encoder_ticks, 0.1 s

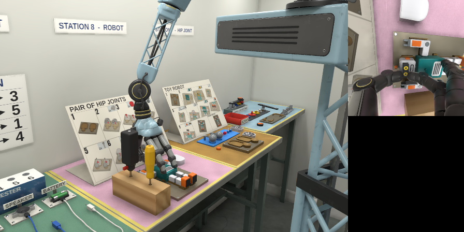R joints -8 76 22 99 123 -28 46, 553 250 47, -15 -7 -99, -89 -42 16, 7, tips 0 -18 158, 30 96 176, 0 13 160, -30 95 176. Torso joints 820. Camera -384 599 510, 87 -42 -27, -43 -90 1
1956,2911,2302,3178,3444,1730,2573,7,0,-18,158,30,96,176,0,13,160,-30,95,176,820

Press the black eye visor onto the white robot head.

1956,2912,2302,3177,3445,1730,2573,8,0,-18,158,30,97,176,0,14,160,-30,96,176,819
